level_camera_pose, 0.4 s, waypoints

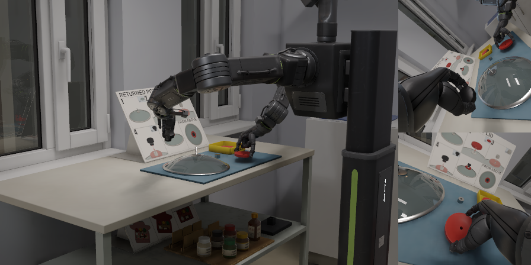R 174 454 2078, -24 95 -19, -64 -1 77, 43, tips 13 2 105, 13 79 106, 5 37 56, -8 34 50, -18 33 45. L -100 338 1853, -5 94 34, -14 33 -93, 35, tips 12 -17 105, 18 -63 106, 4 -64 105, -10 -58 103, -23 -59 92. Base. Camera 494, 0 18 98, 100 0 0
R544613770476595481436499577043t500500500i500500500m500500500r500500500l500500500 L475584713495594534486533407035t500500500i500500500m500500500r500500500l500500500 B500500500

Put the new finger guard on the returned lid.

R527595760479595479427499569028t501521499i501480500m500501498r500501498l500501499 L475584713496594534486533407019t501487498i499509499m500507499
